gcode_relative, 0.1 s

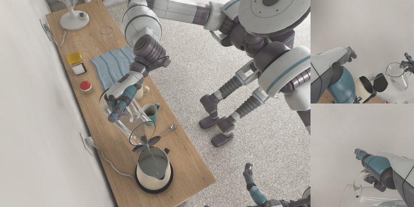R 830 142 422, 28 68 -67, 94 -7 32, 0, tips 85 118 98, 32 56 81, 7 55 71. L 619 424 311, 20 -96 -17, -98 -21 0, 119, tips 21 44 130, 30 -160 131, 6 -160 132. Camera 870 424 1011, -23 -45 -86, -89 46 0

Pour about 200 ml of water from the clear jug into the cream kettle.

T1 G91 G1 X-0.4 Y0.2 Z0.2 A-0.5 B-0.1 C0.0 S0.0
